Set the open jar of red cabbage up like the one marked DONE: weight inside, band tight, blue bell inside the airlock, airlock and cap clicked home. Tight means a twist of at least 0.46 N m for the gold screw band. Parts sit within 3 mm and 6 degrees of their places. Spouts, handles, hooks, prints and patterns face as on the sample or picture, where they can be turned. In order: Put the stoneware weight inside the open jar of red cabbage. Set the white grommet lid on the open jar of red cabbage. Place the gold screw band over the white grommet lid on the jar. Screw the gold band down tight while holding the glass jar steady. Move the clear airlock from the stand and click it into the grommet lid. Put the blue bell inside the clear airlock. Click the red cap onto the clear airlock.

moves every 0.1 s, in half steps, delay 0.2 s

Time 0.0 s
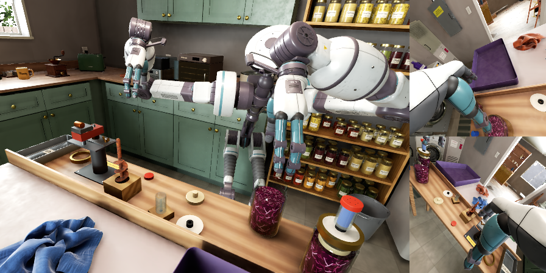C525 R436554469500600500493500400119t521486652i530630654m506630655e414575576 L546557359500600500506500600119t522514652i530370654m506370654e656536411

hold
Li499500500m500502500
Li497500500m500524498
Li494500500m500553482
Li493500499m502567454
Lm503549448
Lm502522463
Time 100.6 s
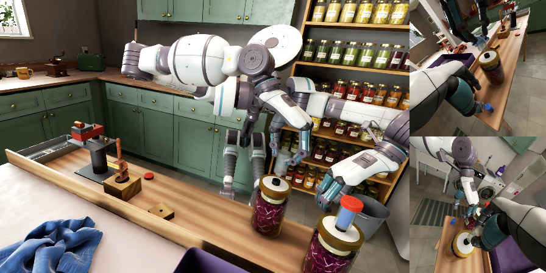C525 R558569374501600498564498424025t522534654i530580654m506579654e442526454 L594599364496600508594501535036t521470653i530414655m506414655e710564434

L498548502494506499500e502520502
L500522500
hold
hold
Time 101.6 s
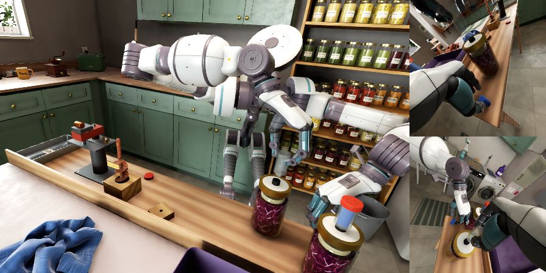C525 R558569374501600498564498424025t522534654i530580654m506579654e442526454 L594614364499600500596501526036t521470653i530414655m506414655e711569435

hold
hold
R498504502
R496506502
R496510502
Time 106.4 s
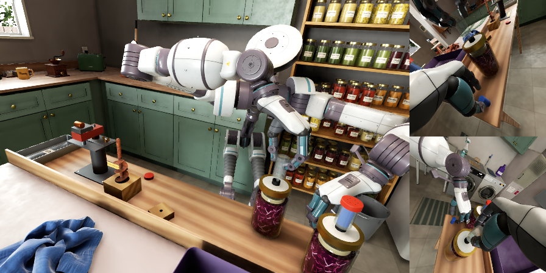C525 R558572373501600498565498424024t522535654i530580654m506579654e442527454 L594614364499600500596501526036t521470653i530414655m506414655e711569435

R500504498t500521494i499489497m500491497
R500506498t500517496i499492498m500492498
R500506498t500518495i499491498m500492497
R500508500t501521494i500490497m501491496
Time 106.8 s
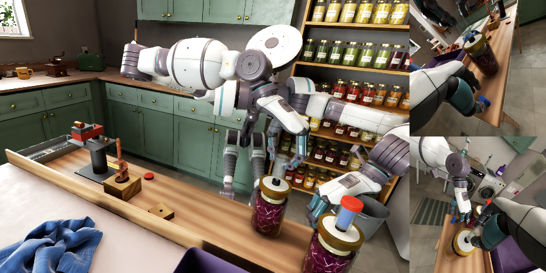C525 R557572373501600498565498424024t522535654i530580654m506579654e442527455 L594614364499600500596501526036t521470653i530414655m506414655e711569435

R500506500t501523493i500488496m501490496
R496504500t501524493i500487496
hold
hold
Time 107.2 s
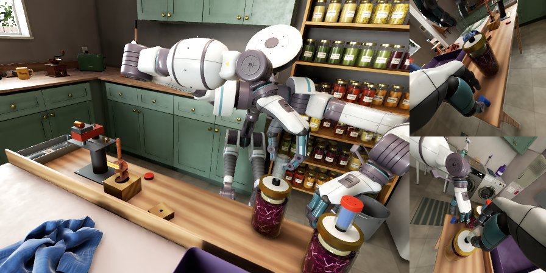C525 R557572374501600498565498424024t522535653i530580654m506578654e442527455 L594614364499600500596501526036t521470653i530414655m506414655e711569435

R498502502
R498502504
R500500504
Rt500518495i499492498m501492497
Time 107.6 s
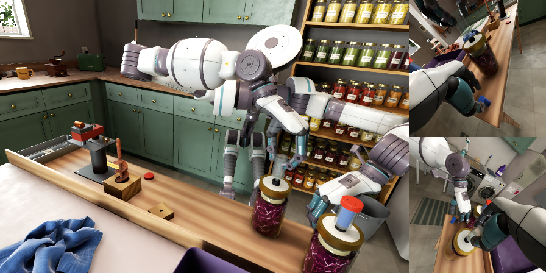C525 R557572374501600498565498424024t522535653i530580654m506578654e441527455 L594614364499600500596501526036t521470653i530414655m506414655e711569435

R500500500t500517496
R500506498
R500508498
R500508498
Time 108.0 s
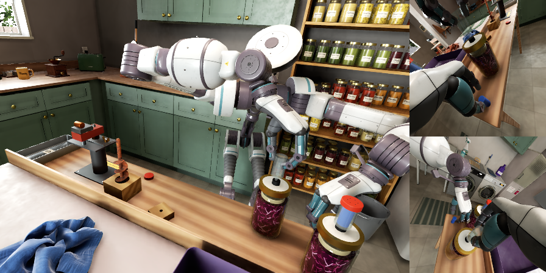C525 R557572374501600498565498424025t522535654i530580654m506579654e441527455 L594614364499600500596501526036t521470653i530414655m506414655e711569435

R498508500
R498510500
R500510500502500500500
R500510500
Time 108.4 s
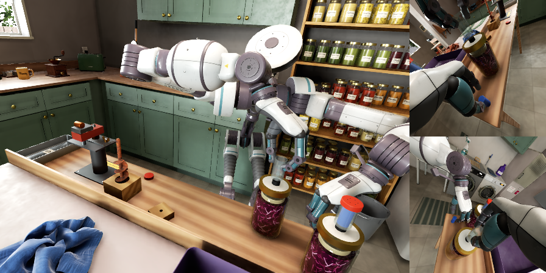C525 R557574374501600498565498424025t522534654i529580654m506579654e441527455 L594614364499600500596501526036t521470653i530414655m506414655e711569435

R500510500502500498500
R498510500
R498512500t500519495i500491498
R500514498t500521494i500489497m500491497
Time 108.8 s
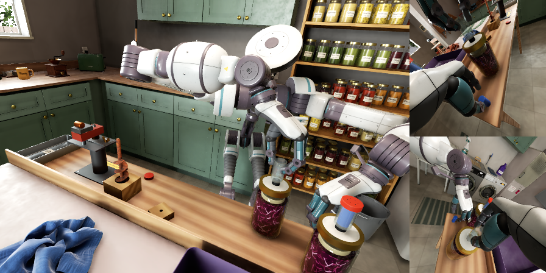C525 R557576374502600499565498424025t522534654i529580654m506579654e441528455 L595614364499600500596501526036t521470653i530414655m506414655e711569435

R500514498t500523493i500488496m500490496
Rt501524493i499487496
hold
hold
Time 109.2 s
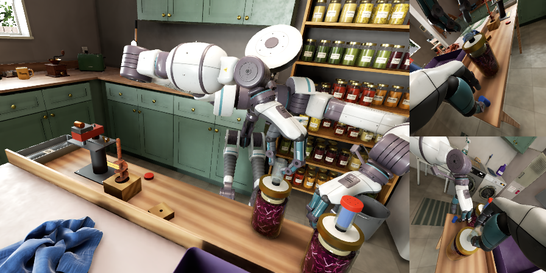C525 R557576374502600499565498424024t522535654i530580654m505579654e441528455 L595614364499600500596501526036t521470653i530414655m506414655e711569435

R500510498
R500502498
hold
hold
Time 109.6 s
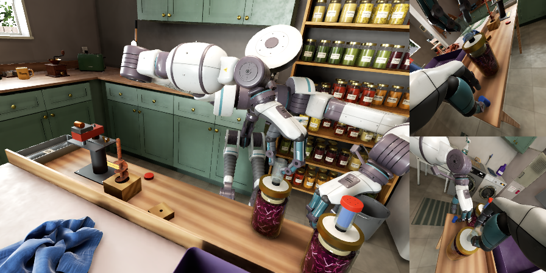C525 R557576374502600499565498424024t522535654i529580654m505578654e441528455 L595614364499600500596501526036t521470653i530414655m506414655e711569435

hold
hold
R500506498
R500510498t501529490i500484495m502488495
R500512500t501530490i500483495
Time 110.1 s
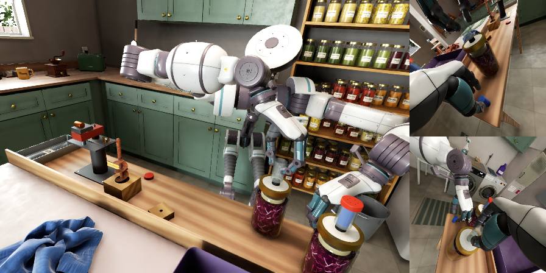C525 R557576374502600499565498424024t522535654i529581654m505579654e441528455 L594614364499600500596501526036t521470653i530414655m506414655e711569435

R498514500
R500516498
R500518498
hold
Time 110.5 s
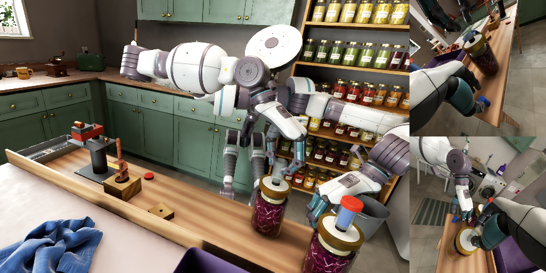C525 R557576374502600499564498424024t522535653i530580654m506579654e441528455 L594614364499600500596501526036t521470653i530414655m506414655e711569435

hold
R500524498t502535487i499480493m500486495
R500530498t502536486i499479492m500485494
R498534498t504537486i499479493m500487496
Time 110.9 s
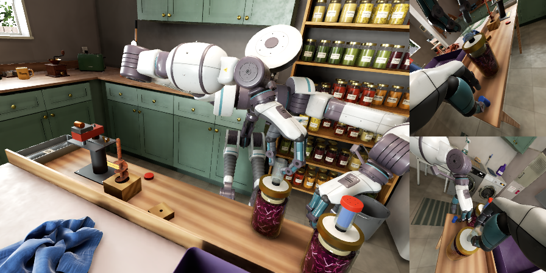C525 R557576374502600499564498424024t522535653i530580654m506579654e441528455 L594614364499600500596501526036t521470653i530414655m506414655e711569435

R498534498
Rt504537486
hold
hold
R500514496
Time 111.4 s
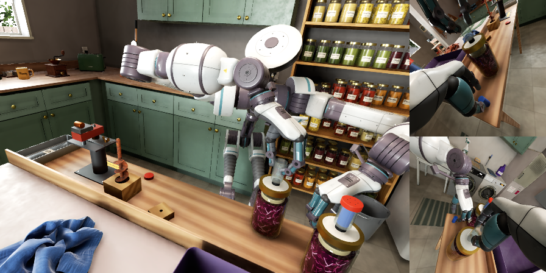C525 R557577374502600498565497424023t522536653i530581654m505579654e441528455 L594614364499600500596502526036t521470653i530414655m506414655e711569435

R500498496
R500496498
hold
Rt503531489i500482494m501489496
Rt502526491i500485495m501490496
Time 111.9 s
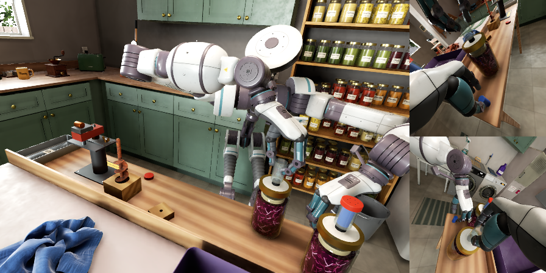C525 R557576374502600499565498424023t522536653i530581654m505579654e441527455 L595614364499600500596501526036t521470653i530414655m506414655e711569435

R500498500t502528490i499484495
Rt503532489i499481494m501488496
Rt502522493i499487496m501492497 L500504500
Rt500508498i500496499m500497499 L500518504
R500496500t500499500i501500500m500501500 L503534506
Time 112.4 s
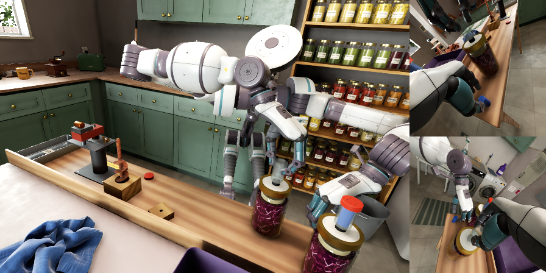C525 R557576374502600499565498424024t522536653i530581654m505579654e441527455 L594614364499600500596501526036t521470653i530414655m506414655e711569435

Ri500501500 L502536504
R500494500t500499500 L502528502
R498486500i500501500m500501500e500500500 L500514500
R500474500t500498500i500503500m500503500e500498500
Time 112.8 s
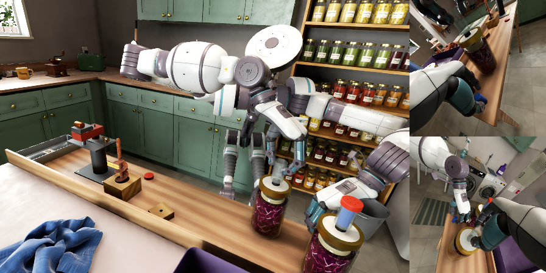C525 R557576374502600499565498424028t522533654i531583654m505581655e441527455 L595620364499600500596501526036t521470653i530414655m506414655e711572435

R500464502t500493500i500507500m500508500e502492502
R500460502500500500500t500490500i500509500m501509500
R500472500t500494500i500506500
Ri500502500
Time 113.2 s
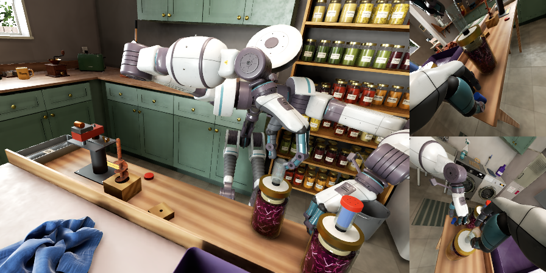C525 R557570374502600499564498424037t522529654i530588654m505586655e441526455 L595621364499600500596501526036t521470653i530414655m506414655e711573436

R500500500t500501500i499499500
Ri499498500
Lt500497500i500503500m500502500
Lt500494500i500506500m500506500
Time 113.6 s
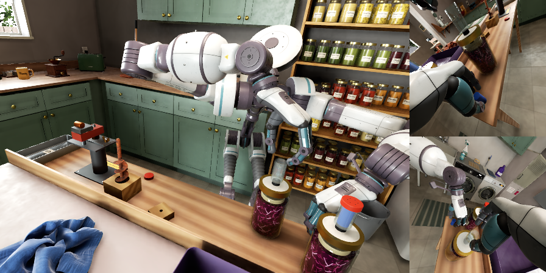C525 R557567374502600499564498424045t522525654i530591655m506591655e442525456 L595621364499600500596501526036t521470653i530414655m506414655e711573436

Lt500494500i500506500
Lt500495500i500507500m500506500
Lt500495500i500507500m500506500
Lt500496500i500507500m500506500
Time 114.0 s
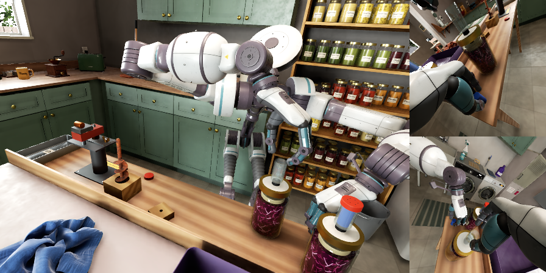C525 R557567374502600499564498424044t522526654i530590654m506591655e442525456 L595621364499600500596501526025t521465653i530420655m506419655e711573436

Lt500495500i500507500m500506500
Lt500500499i500502500m500506500
Lt500497499i500503499m500501499
Lt501492498i500505498m500501499
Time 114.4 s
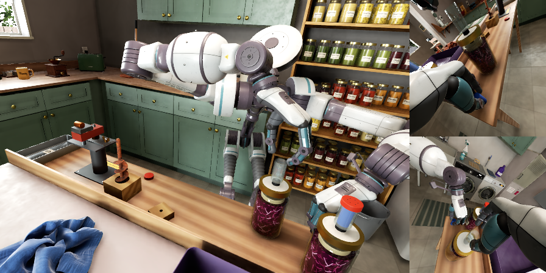C525 R557567374502600499564498424044t522526654i530590654m506591655e442525456 L595621364499600500596501526016t521462654i530427656m506425655e711573436

Lt501489497i500506497m500501498
Lt501491498i500504498
hold
Li499505499
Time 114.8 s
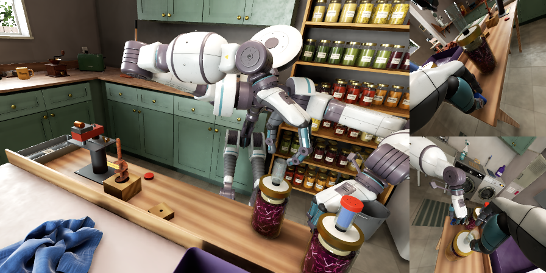C525 R557568374502600499564498424044t522526654i530590654m506591655e442525456 L595621364499600500596501526014t522461653i530427655m506425655e711573436

hold
Lt500493498
Li500506498
Lt500492498
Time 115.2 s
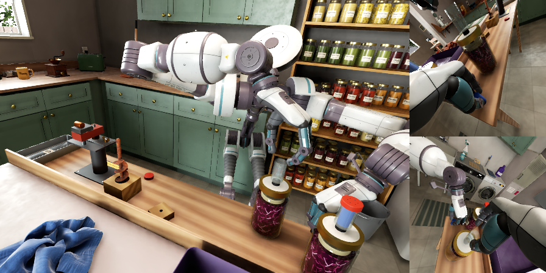C525 R557568374502600499564498424044t522526654i530590654m506591655e442525456 L595621364499600500596501526014t522461653i530427655m505425654e711573436

Rt499496501i499506502m500495497
Rt499484502i497519503m501479484
Rt499471500i494531500m502467463
Rt501470498i494530496m502470452
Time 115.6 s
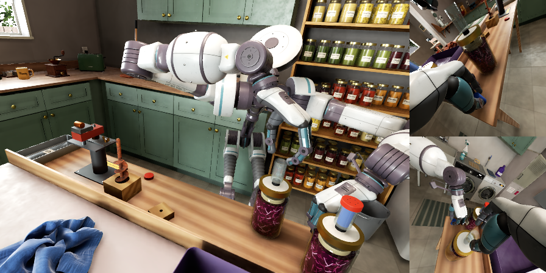C525 R557568374502600499564498424047t521523654i529594656m506587653e442525456 L595621364499600500596501526014t521461653i530427655m505425654e711573436

Rt501475496i495520495m502485460
hold
Ri499504499m501498491
Rm500500494
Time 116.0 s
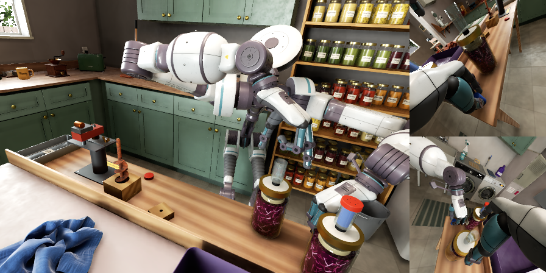C525 R557568374502600499564498424080t522490653i522627653m508554601e442525456 L595621364499600500596501526014t521461653i530427655m505425654e711573436

Rm500501496
hold
Lm501503499
hold
hold
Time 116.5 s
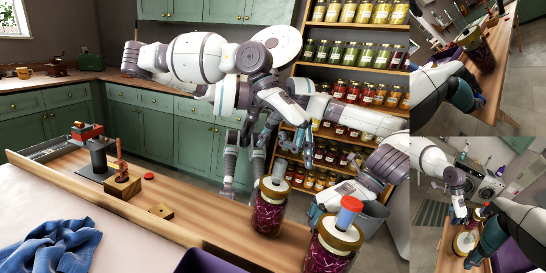C525 R557568374502600499564498424086t522486651i522630653m508554593e442525456 L595621364499600500596501526014t521461653i530427655m505425654e711573436

Lt501491498
Li500506498
hold
Lm500504499
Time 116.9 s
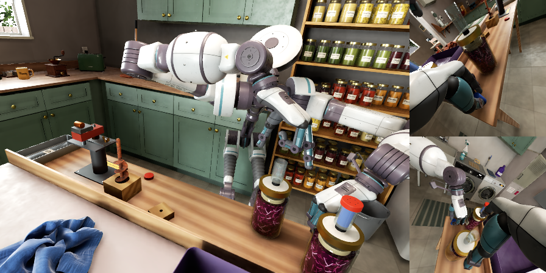C525 R557568374502600499564498424086t522486651i522630653m508554593e442525456 L595621364499600500596501526014t521461653i530427655m506425655e711573436

Lt501490498i499506498
hold
hold
hold
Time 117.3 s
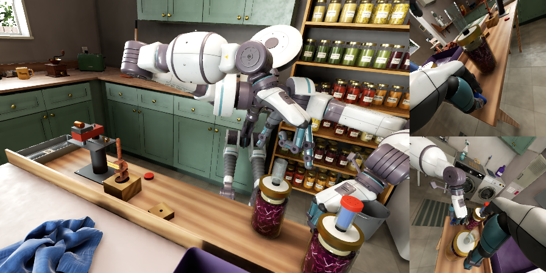C525 R557568374502600499564498424086t522486651i522630653m508554593e442525456 L595621364499600500596501526014t521461653i530428655m506425655e711573436

R490490519t500509502i500490502 L500474500500498500500
R476478543t500513502i500487502 L500446500500496500500e500472498
R450474564t500515501i500485501 L496416502500490500500e502456500
R431482574t500513500i500488500 L492400503500482500500e500450500
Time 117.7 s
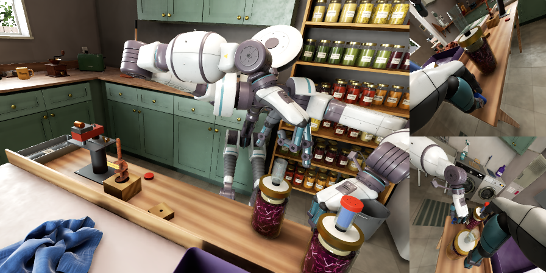C525 R556566376502600499564498424079t522490653i522624654m508554593e441524457 L595618364498600500596502527014t521461653i530428655m506425655e711572436

R415496569500502500500t499511500i499489500 L488388503500478498500e496444498
R406512560t500510500i500490498 L484390504500476498500e491446495
R401526549502502500500t500509496i500490492 L474394505500474500500e487442493
R400534541t501510489i502490486 L466396506500474500500e479440488
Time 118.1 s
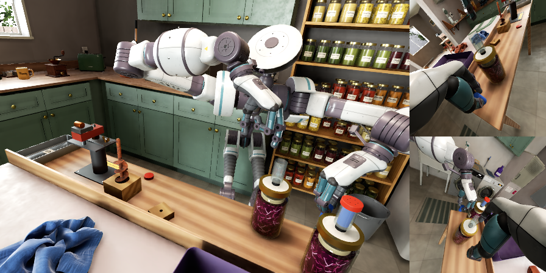C525 R541563390502600498564497423054t521507653i521608654m508554593e429527471 L593597365499600500592501539014t521461653i530428655m506425655e711562435

R399536535502502502500t502510484i503491483 L455396509500474500500e466436482
R399544533502502502500t502507486i502497492 L447408516500472498500e462438480
R400544529t501505490i501498495 L431414517500472500500e451436475
R400550525500502500500i500499498 L422424520500474500500e438436470
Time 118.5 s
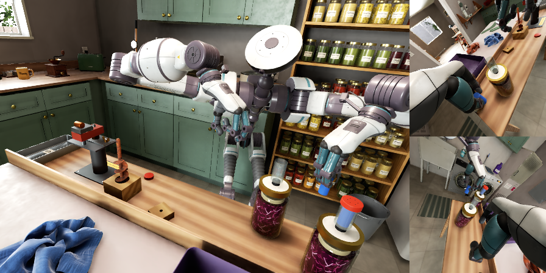C525 R520570399502600498563497422033t523520641i524593638m508554593e416538489 L585575367498600500583501556014t521461653i530428655m506425655e707550433

R402550521500504500500 L416436521500476498500e435438471
R402552523t501500499 L416448521500478498500e431440473
R404552524500502502500t500500499 L424460518500482500500e437448479
R406554524500502502500 L437474517498488500500
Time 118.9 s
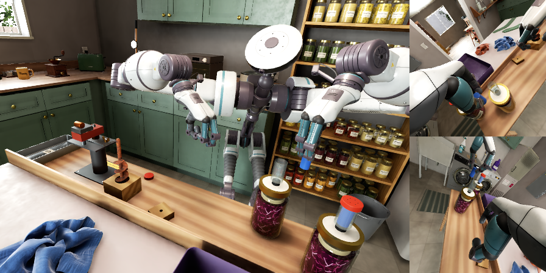C525 R500581404503600498561497421029t524524634i524592635m508554593e409550507 L569560371499600500570501571014t521461653i530428655m506425655e695537427

R408556526500504502500 L459496512498492500500
R410558528 L477512507
R413562529t500500501 L492512501
R417566533500502500500 L498506500
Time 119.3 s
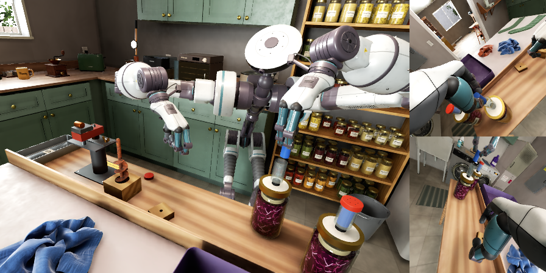C525 R479592410502600498560497420029t524524633i524592635m508554593e405560524 L558556374500600499564501577014t521461653i530428655m506425655e684529424

R422570539
R430576544500502502500
R445580548e510530573
R459582549e512522571 L500500500
